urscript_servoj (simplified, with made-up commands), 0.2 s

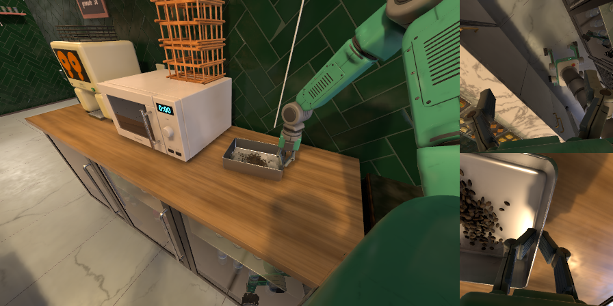R joints 146 38 -15 107 -40 -33 55, 416 -544 992, 1 0 -100, -83 -56 -1, 4. L joints 152 33 34 108 -45 -70 41, 456 277 1216, 0 0 -100, 0 -100 0, 116. Torso joints 410. Base. Head -36 36. Camera 114 -53 1429, 65 -47 -59, -59 -81 0
right: servoj([2.5454, 0.6619, -0.2540, 1.8683, -0.6936, -0.5727, 0.9609])
right: rq_move(247)
left: servoj([2.6481, 0.5804, 0.6017, 1.8764, -0.7855, -1.2293, 0.7126])
left: rq_move(0)
set_torso([0.410])
set_base([0.000, 0.000, 0.0000])
set_head([-0.6273, 0.6277])

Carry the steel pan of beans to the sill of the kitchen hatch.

right: servoj([2.5463, 0.6622, -0.2546, 1.8692, -0.6929, -0.5736, 0.9610])
right: rq_move(255)
set_base([0.000, 0.000, -0.0004])
